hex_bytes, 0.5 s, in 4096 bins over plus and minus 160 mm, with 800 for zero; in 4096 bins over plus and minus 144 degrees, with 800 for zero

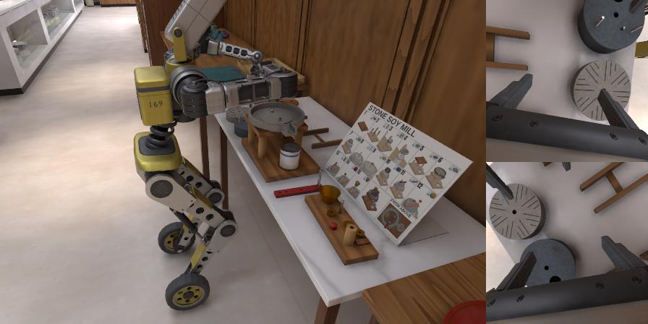R 101 575 1389, 1 92 38, 100 0 -5, 110. L 78 605 1535, 1 92 -39, -98 -6 -18, 110. Base. Camera 697, 0 54 84, 100 -1 0

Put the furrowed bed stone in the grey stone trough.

7DF755A1B80A8037E001178578C8E97F27FF882000800800800
